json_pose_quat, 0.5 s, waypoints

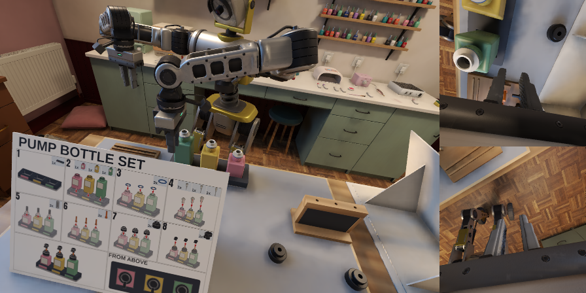R 328 -257 221, 0 0 -100, 8 -100 0, 23. L 479 55 168, 0 0 -100, 95 33 0, 23. Base. Camera 837 343 533, -73 -30 -62, -45 88 11
{"right": {"position": [0.328, -0.257, 0.221], "rotation": [0.000, 0.999, 0.039, 0.000], "gripper": 0.023}, "left": {"position": [0.479, 0.055, 0.168], "rotation": [0.001, -0.581, -0.814, 0.000], "gripper": 0.023}, "base": [0.000, 0.000, 0.000]}

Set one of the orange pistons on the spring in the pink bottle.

{"right": {"position": [0.301, -0.355, 0.224], "rotation": [0.000, 1.000, -0.004, -0.002]}, "left": {"position": [0.523, -0.060, 0.130], "rotation": [-0.003, -0.581, -0.814, -0.001]}}
